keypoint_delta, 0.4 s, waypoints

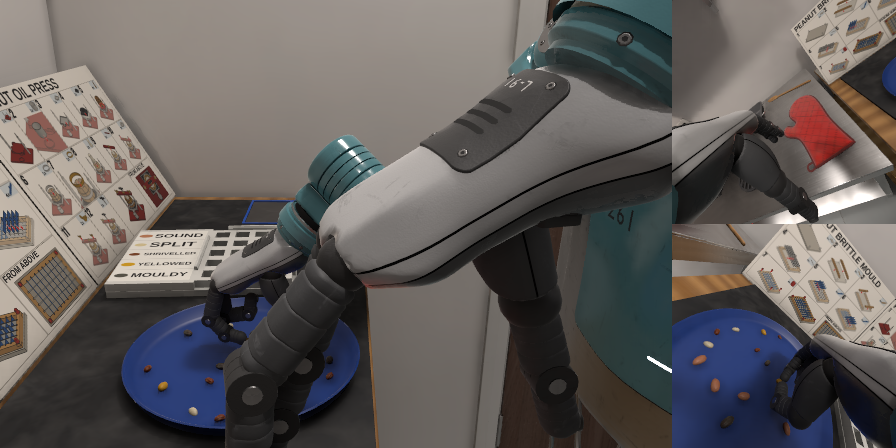R -99 364 586, -5 100 0, -100 -5 5, 0, tips 18 36 106, 19 53 108, 7 44 66. L 32 155 189, 0 100 0, 98 0 21, 96, tips 15 12 123, 21 -106 124, 4 -106 125. Base. Camera 391, 0 35 94, 100 0 0

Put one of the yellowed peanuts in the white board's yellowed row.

R501495502503501501494500501t501502499i501497499m500501499 L499500500501500500501500500
